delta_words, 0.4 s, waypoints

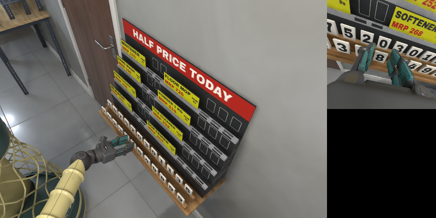R -181 911 592, 72 35 61, 65 0 -76, 44. Base. Camera 989, 0 74 67, 100 1 0

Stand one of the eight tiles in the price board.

R right 17 down 20 away 14 tipaway 0
